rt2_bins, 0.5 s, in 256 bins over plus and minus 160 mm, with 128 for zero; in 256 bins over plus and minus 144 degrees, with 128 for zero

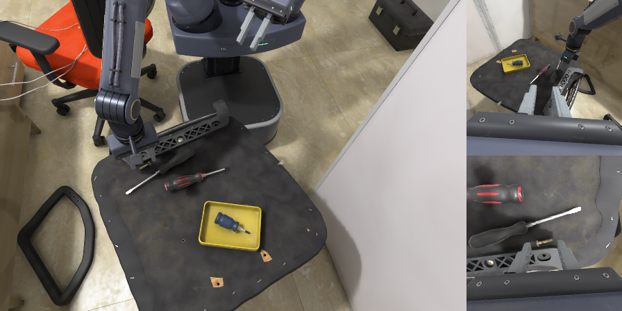R 516 -384 589, 0 0 -100, 22 -98 0, 46. L 399 -78 836, 56 -59 -57, -73 -69 0, 26. Camera 943 -277 1275, -48 17 -86, 25 97 6

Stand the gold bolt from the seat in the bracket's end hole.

0 128 129 108 128 128 131 149 128 128 128 128 128 128 194
